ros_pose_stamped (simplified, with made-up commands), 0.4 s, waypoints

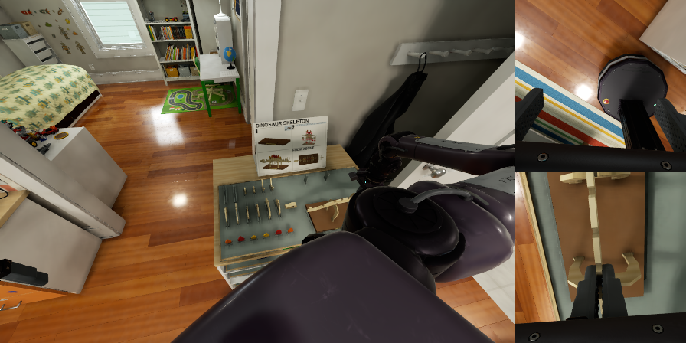R 149 -644 974, 0 0 -100, 87 -49 0, 4. L 420 276 1220, 0 0 -100, 0 -100 0, 110. Base. Head -40 48. Camera 113 -52 1588, 51 -43 -74, -64 -77 0
right_pose: {position: {x: 0.1489, y: -0.6443, z: 0.9736}, orientation: {x: -0.864, y: -0.503, z: 0.001, w: 0.001}}
right_gripper: {position: 0.0037}
left_pose: {position: {x: 0.4196, y: 0.2758, z: 1.2201}, orientation: {x: -1.000, y: 0.000, z: 0.001, w: 0.000}}
left_gripper: {position: 0.1100}
base: {forward: 0.0000, left: 0.0000, turn_left: 0.000}
head: {pan: -0.697, tilt: 0.839}

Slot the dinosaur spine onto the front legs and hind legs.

right_pose: {position: {x: 0.1505, y: -0.6457, z: 0.9722}, orientation: {x: -0.864, y: -0.503, z: 0.000, w: 0.001}}
right_gripper: {position: 0.0003}
left_pose: {position: {x: 0.4200, y: 0.2755, z: 1.2201}, orientation: {x: -1.000, y: 0.000, z: 0.000, w: 0.000}}
base: {forward: -0.0005, left: 0.0002, turn_left: 0.000}
head: {pan: -0.696, tilt: 0.839}
